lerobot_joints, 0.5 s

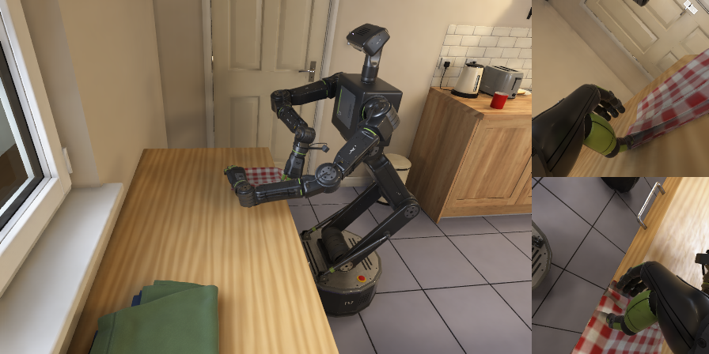R joints 79 -6 -100 95 61 -79 21, 346 122 827, 18 -49 -86, 22 87 -45, 45, tips 15 17 124, 21 77 125, 4 77 125, -13 77 122, -28 79 109. L joints 51 27 -51 44 140 -71 -107, 581 116 836, 18 -69 -70, -4 70 -71, 40, tips 15 -19 124, 21 -74 125, 4 -75 125, -13 -75 122, -28 -77 109. Torso joints 394. Base. Camera 690 1320 1574, -17 -85 -51, -99 16 5
{"right_j1.pos": 79.0, "right_j2.pos": -6.4, "right_j3.pos": -99.9, "right_j4.pos": 94.7, "right_j5.pos": 60.8, "right_j6.pos": -78.7, "right_j7.pos": 20.7, "right_grip.pos": 46, "right_thumb_x.pos": 15.0, "right_thumb_y.pos": 17.3, "right_thumb_z.pos": 124.2, "right_index_x.pos": 20.8, "right_index_y.pos": 76.9, "right_index_z.pos": 125.1, "right_middle_x.pos": 4.0, "right_middle_y.pos": 76.9, "right_middle_z.pos": 125.2, "right_ring_x.pos": -13.0, "right_ring_y.pos": 77.4, "right_ring_z.pos": 121.6, "right_little_x.pos": -28.0, "right_little_y.pos": 79.4, "right_little_z.pos": 109.3, "left_j1.pos": 51.0, "left_j2.pos": 27.3, "left_j3.pos": -51.1, "left_j4.pos": 43.5, "left_j5.pos": 140.1, "left_j6.pos": -70.7, "left_j7.pos": -107.2, "left_grip.pos": 42, "left_thumb_x.pos": 14.7, "left_thumb_y.pos": -19.4, "left_thumb_z.pos": 124.1, "left_index_x.pos": 21.1, "left_index_y.pos": -74.5, "left_index_z.pos": 125.1, "left_middle_x.pos": 4.2, "left_middle_y.pos": -74.5, "left_middle_z.pos": 125.1, "left_ring_x.pos": -12.7, "left_ring_y.pos": -74.7, "left_ring_z.pos": 121.6, "left_little_x.pos": -27.7, "left_little_y.pos": -77.0, "left_little_z.pos": 109.1, "t1.pos": 394.1, "forward.pos": 0.0, "left.pos": 0.0, "turn_left.pos": 0.0}

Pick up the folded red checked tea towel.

{"right_j1.pos": 79.1, "right_j2.pos": -6.4, "right_j3.pos": -99.9, "right_j4.pos": 94.7, "right_j5.pos": 60.8, "right_j6.pos": -78.7, "right_j7.pos": 20.8, "right_grip.pos": 47, "right_thumb_x.pos": 15.1, "right_thumb_y.pos": 17.3, "right_thumb_z.pos": 124.2, "right_index_x.pos": 20.8, "right_index_y.pos": 77.1, "right_index_z.pos": 125.1, "right_middle_x.pos": 4.0, "right_middle_y.pos": 76.3, "right_middle_z.pos": 125.1, "right_ring_x.pos": -12.9, "right_ring_y.pos": 77.6, "right_ring_z.pos": 121.6, "right_little_x.pos": -27.9, "right_little_y.pos": 78.8, "right_little_z.pos": 109.3, "left_j1.pos": 51.0, "left_j2.pos": 27.0, "left_j3.pos": -51.1, "left_j4.pos": 43.4, "left_j5.pos": 140.1, "left_j6.pos": -70.6, "left_j7.pos": -107.3, "left_grip.pos": 42, "left_thumb_x.pos": 14.8, "left_thumb_y.pos": -19.1, "left_thumb_z.pos": 124.2, "left_index_x.pos": 21.1, "left_index_y.pos": -74.6, "left_index_z.pos": 125.1, "left_middle_x.pos": 4.2, "left_middle_y.pos": -74.6, "left_middle_z.pos": 125.1, "left_ring_x.pos": -12.6, "left_ring_y.pos": -75.0, "left_ring_z.pos": 121.5, "left_little_x.pos": -27.6, "left_little_y.pos": -77.2, "left_little_z.pos": 109.1, "t1.pos": 394.1, "forward.pos": -0.1, "left.pos": 0.0, "turn_left.pos": 0.0}
